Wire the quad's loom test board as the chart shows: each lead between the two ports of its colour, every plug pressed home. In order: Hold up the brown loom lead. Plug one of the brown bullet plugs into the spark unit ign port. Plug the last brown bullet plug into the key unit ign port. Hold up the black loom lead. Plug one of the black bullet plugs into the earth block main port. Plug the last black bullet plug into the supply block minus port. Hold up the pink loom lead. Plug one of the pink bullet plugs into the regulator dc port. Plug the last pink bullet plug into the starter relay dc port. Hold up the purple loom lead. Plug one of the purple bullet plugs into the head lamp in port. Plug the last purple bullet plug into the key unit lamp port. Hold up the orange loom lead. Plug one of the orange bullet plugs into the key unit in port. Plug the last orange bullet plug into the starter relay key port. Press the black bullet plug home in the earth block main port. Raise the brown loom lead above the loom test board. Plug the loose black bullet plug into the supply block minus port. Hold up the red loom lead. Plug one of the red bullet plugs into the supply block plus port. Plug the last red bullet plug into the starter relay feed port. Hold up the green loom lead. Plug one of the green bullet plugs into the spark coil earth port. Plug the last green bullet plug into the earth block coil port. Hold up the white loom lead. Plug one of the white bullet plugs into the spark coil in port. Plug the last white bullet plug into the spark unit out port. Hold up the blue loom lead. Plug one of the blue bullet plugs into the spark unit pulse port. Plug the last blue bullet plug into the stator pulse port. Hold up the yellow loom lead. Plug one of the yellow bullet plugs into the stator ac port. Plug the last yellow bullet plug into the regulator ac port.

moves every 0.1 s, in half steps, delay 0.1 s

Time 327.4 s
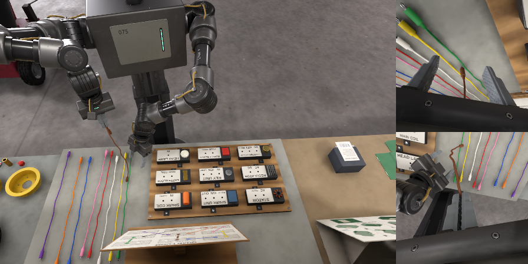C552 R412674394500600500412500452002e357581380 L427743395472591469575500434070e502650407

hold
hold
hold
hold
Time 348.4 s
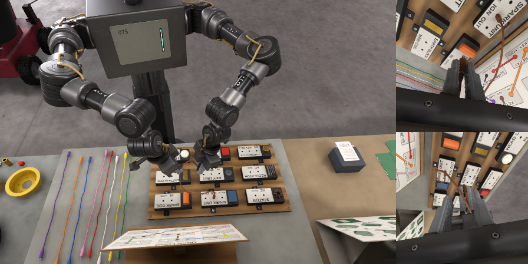C552 R477678353530593520449498586031e404605373 L503710368472595484548499412010e559617422

R374490519504538519500e380484480 L559546573490474515500e600548584
R363508528505546523500e377484487 L548560563494478513500e577554573
R357512529505550523500e379480496 L535568543496486512500e550556551
R359514527503550523500e388476507 L519576523497492506500e520556529
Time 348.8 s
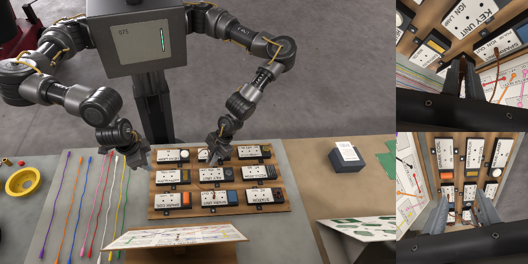C552 R451678357522597514478492597044e378601371 L513722380466590474561500420010e575628436

R357516527501550522500e393478514 L509580511498496502500e503556510
R357514529499550522500e396478520 L503572505e494550501
R361512530499552520500e402474525 L500552500e494536497
R360514532497552520500e403482529 L502534502e494522499
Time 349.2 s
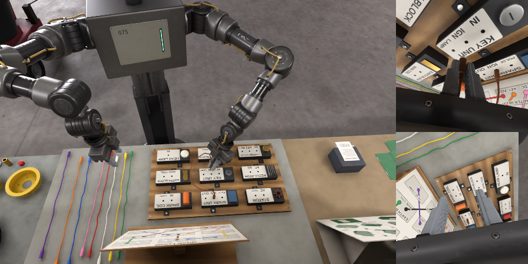C552 R422681363512599507515492599044e356597374 L514736382466590473562500421010e574638437

R360512532498552518500e406482536 L502514502
R361514530496552518500e410482540
R359512529494552517500e407490546 L498500500
R359512529492552517500e407504548
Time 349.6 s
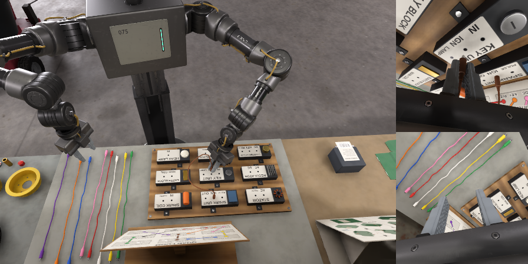C552 R393684369501600501550499586044e337594383 L514738382466590473562500421010e574639437

R359512529490552515500e408506556
R365512528488550515500e415500559 L500498500
R375510527488546513500e421508560
R398508523490538511500
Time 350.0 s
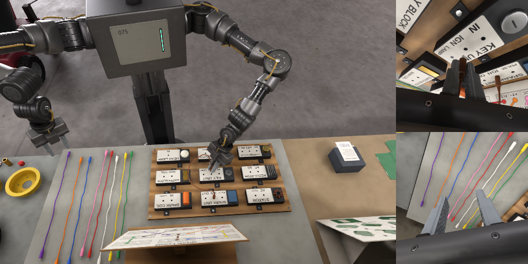C552 R366686375491599494577511563044e318595395 L514738382466590473562500421010e574639437

R427506516493528507500
R457504506495516505500
R482502502
R496500499500502502500
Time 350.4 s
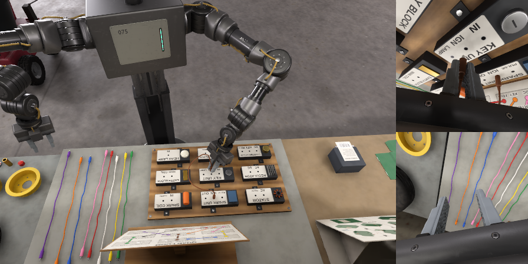C552 R355687377487599492584515552044e311599401 L514738382466590473562500421010e574639437

hold
hold
L500512498
L502524498500500502500
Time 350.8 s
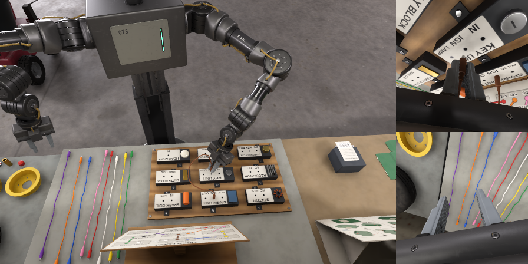C552 R355687377487599492584516551044e311599400 L514739382466590473562500421010e573639437

L502530498
L502526498
L500524500
L500526500
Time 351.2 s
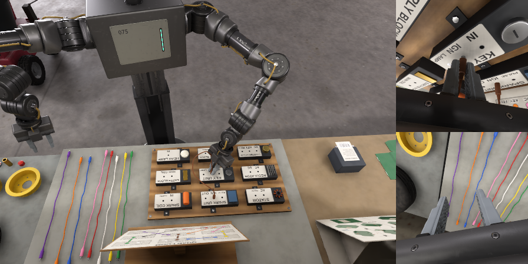C552 R355687377487599492584516551044e311598400 L515743381465589472562500421010e573643437

L500524500
hold
R503500496
hold
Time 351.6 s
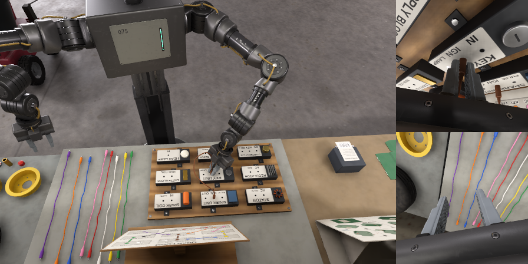C552 R355687377487599492584516551044e311599400 L515745381465589472562500421010e572644437

hold
L500512500
L500504500
L500496500
L500494500
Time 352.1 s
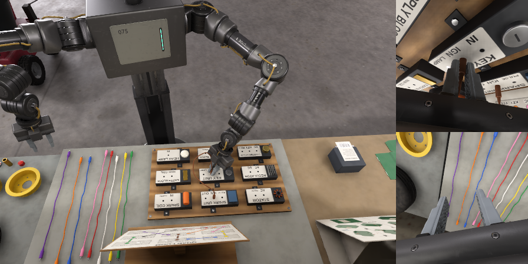C552 R355687377487599492584516551044e311599400 L515745381465589472562500421010e573644437

L502494502
R500498502
hold
hold
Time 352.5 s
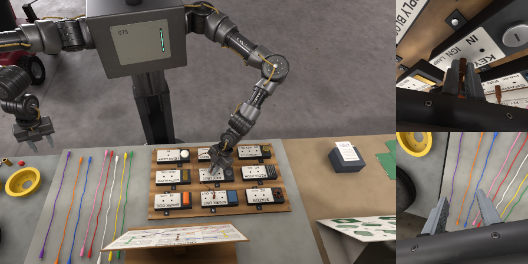C552 R355687377487599492584516551044e311598400 L515745381465590473562500421010e573644437

L502496500500498500513
L502498500
L502500500
L502498502
